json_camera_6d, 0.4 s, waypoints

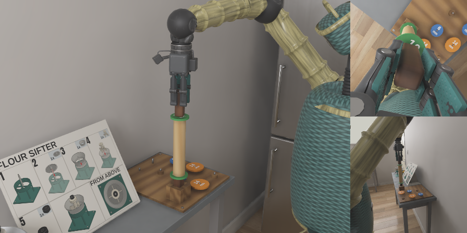R 16 -57 1354, -2 94 35, 25 -33 91, 27. Camera 1602, 1 -94 -35
{"arm": {"position": [0.016, -0.057, 1.354], "rotation": [-0.968, -0.102, 0.230, 0.251, -0.333, 0.909], "gripper": 0.027}}

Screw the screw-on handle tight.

{"arm": {"position": [0.015, -0.057, 1.353], "rotation": [-0.417, -0.327, 0.848, 0.909, -0.127, 0.397], "gripper": 0.018}}
